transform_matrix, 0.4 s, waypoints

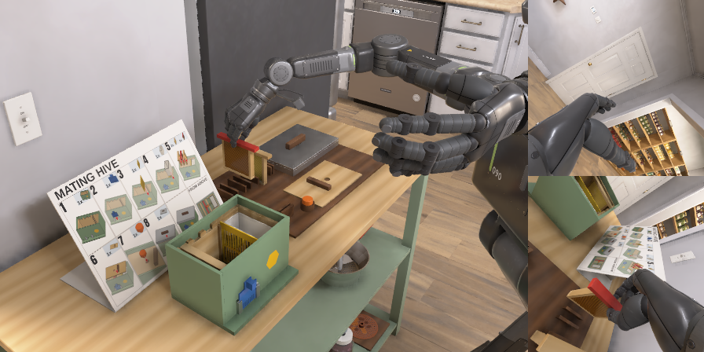R 572 -480 182, 26 -27 -93, 72 69 0, 6, tips 15 31 124, 16 60 125, 6 44 66, -10 41 58, -22 41 53. L 466 348 670, 93 -32 16, -34 -93 16, 96, tips 15 12 123, 21 -106 124, 4 -106 125, -13 -107 122, -28 -104 102. Camera 655 825 889, -10 -84 -53, -99 12 0
right matrix: -0.643 0.721 0.258 0.572 0.669 0.693 -0.269 -0.480 -0.373 0.000 -0.928 0.182; gripper: 0.006; thumb: 0.015 0.031 0.124; index: 0.016 0.060 0.125; middle: 0.006 0.044 0.066; ring: -0.010 0.041 0.058; little: -0.022 0.041 0.053
left matrix: -0.093 -0.344 0.934 0.466 0.203 -0.925 -0.321 0.348 0.975 0.160 0.156 0.670; gripper: 0.096; thumb: 0.015 0.012 0.123; index: 0.021 -0.106 0.124; middle: 0.004 -0.106 0.125; ring: -0.013 -0.107 0.122; little: -0.028 -0.104 0.102

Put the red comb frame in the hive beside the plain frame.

right matrix: -0.654 0.715 0.248 0.582 0.667 0.699 -0.257 -0.395 -0.357 -0.003 -0.934 0.238; gripper: 0.000; thumb: 0.016 0.047 0.119; index: 0.018 0.045 0.120; middle: 0.006 0.044 0.063; ring: -0.011 0.042 0.057; little: -0.022 0.042 0.051
left matrix: -0.091 -0.344 0.935 0.467 0.205 -0.925 -0.320 0.349 0.974 0.163 0.155 0.669
